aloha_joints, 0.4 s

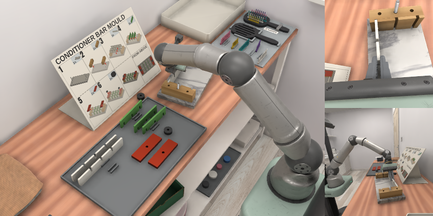R joints -20 38 -32 89 -26 49 89, 634 -160 56, 12 -63 -77, -98 -20 1, 5. Torso joints 367. Camera -25 836 1062, 41 -55 -72, -80 -60 0
[-0.343, 0.656, -0.557, 1.550, -0.447, 0.857, 1.556, 0.05, 0.367]

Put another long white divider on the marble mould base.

[-0.343, 0.656, -0.557, 1.550, -0.447, 0.857, 1.555, 0.15, 0.367]
